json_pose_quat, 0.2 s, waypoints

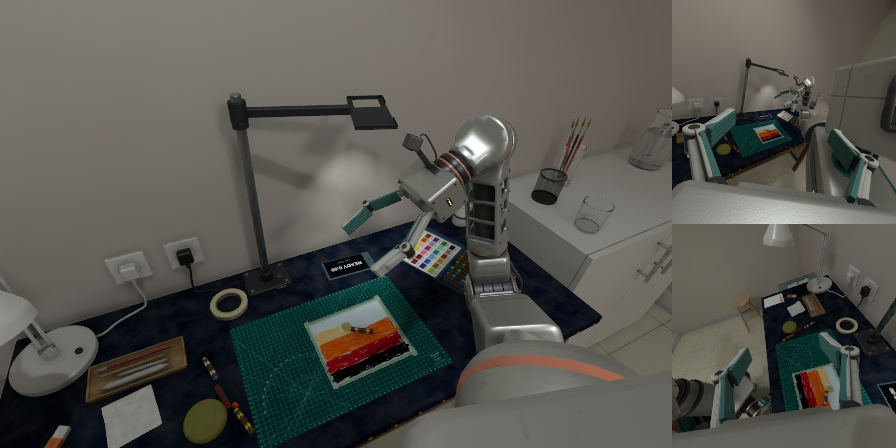R 383 -459 1103, 57 60 -56, 68 -73 -8, 112. L 328 99 1316, 11 -98 -18, -99 -13 10, 144. Camera 252 -23 1512, 30 -72 -62, -92 -38 0
{"right": {"position": [0.383, -0.459, 1.103], "rotation": [0.206, -0.829, -0.308, -0.419], "gripper": 0.112}, "left": {"position": [0.328, 0.099, 1.316], "rotation": [0.451, 0.597, -0.481, 0.457], "gripper": 0.144}}

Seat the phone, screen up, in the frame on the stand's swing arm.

{"right": {"position": [0.397, -0.500, 1.046], "rotation": [0.190, -0.831, -0.327, -0.407], "gripper": 0.108}}
